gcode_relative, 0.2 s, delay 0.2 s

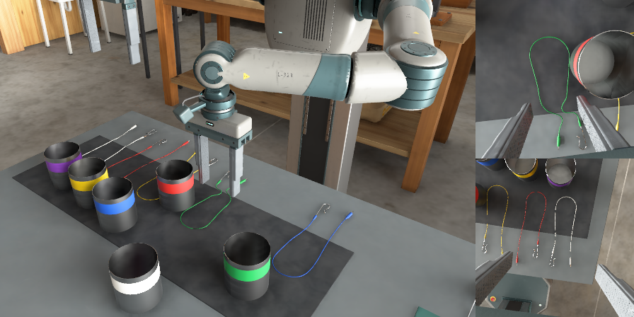R 618 -223 251, 0 0 -100, 0 -100 0, 128. L 656 112 45, 0 -1 -100, 3 -100 1, 69. Camera 1197 555 555, -68 -50 -54, -59 81 0

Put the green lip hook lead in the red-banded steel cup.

T2 G91 G1 X0.2 Y0.2 Z-7.6
